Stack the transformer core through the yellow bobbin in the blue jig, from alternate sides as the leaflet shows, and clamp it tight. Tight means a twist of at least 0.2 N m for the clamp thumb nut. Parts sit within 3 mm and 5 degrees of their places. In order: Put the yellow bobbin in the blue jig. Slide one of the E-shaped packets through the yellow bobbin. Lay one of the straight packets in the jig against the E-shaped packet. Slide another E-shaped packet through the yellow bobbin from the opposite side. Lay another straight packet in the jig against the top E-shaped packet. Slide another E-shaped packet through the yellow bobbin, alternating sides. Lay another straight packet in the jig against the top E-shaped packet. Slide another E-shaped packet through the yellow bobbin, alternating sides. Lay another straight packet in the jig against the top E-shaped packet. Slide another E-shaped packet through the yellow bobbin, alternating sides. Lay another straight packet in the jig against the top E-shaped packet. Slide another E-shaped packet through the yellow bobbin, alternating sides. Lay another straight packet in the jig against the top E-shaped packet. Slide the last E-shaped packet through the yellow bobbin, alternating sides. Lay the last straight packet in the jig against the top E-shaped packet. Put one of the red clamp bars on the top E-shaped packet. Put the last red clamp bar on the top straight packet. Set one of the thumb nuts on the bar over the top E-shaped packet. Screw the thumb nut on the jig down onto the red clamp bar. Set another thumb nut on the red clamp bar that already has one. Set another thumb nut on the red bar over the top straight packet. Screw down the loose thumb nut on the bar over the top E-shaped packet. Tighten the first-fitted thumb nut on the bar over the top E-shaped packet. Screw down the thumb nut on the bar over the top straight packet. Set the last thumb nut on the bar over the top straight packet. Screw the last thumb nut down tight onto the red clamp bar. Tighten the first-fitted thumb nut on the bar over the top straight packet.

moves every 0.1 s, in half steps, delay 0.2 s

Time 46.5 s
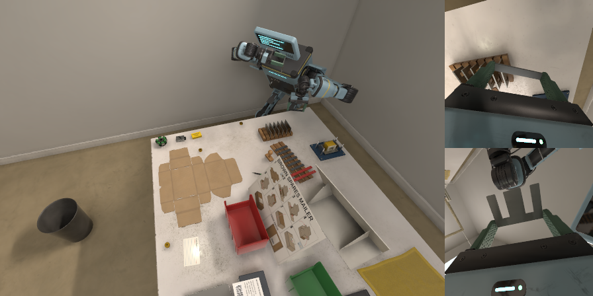C549 R593661563591519464537500593096e530686650 L625742545500600500598500480095e699707538

B462539456
B462537457
B463536458
B465535460
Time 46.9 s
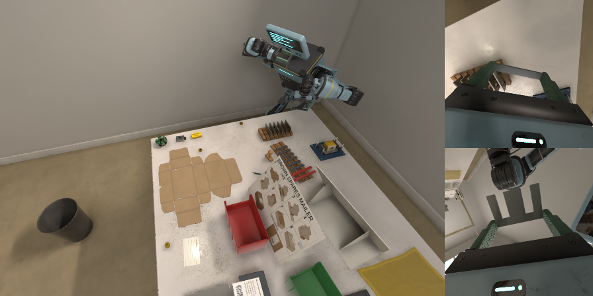C549 R603661570585519452549500587096e552686665 L632742548500600500594500467095e704707531

B466534462
B467533463
B469531465
B471529467
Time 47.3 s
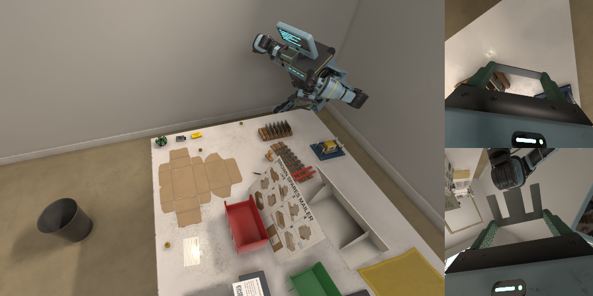C549 R612661576579519441560500580096e574686676 L639742550500600500589500455095e708707524

B473526470
B475524472
B478522475
B480520477
